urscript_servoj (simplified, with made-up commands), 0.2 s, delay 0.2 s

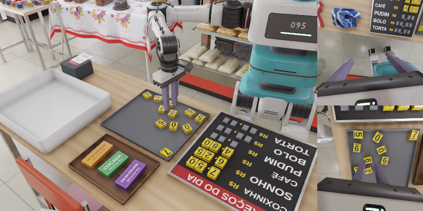R joints 86 83 -88 116 89 -88 -33, 370 -400 915, 1 1 -100, 91 -42 0, 33. L joints 130 45 -82 122 -45 103 -95, 267 158 1159, 0 0 -100, 0 -100 0, 128. Torso joints 358. Base. Camera 1171 -112 1573, -73 -31 -61, -36 93 -5
right: servoj([1.5050, 1.4569, -1.5291, 2.0230, 1.5589, -1.5431, -0.5683])
right: rq_move(189)
left: servoj([2.2698, 0.7798, -1.4291, 2.1323, -0.7911, 1.7974, -1.6562])
left: rq_move(0)
set_torso([0.358])
set_base([0.000, 0.000, 0.0000])

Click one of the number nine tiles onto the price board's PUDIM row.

right: servoj([1.5013, 1.7717, -1.5364, 2.0053, 1.5740, -1.5352, -0.8120])
left: servoj([2.2765, 0.7747, -1.4257, 2.1210, -0.7849, 1.8060, -1.6572])
set_torso([0.354])
set_base([0.000, 0.000, 0.0002])
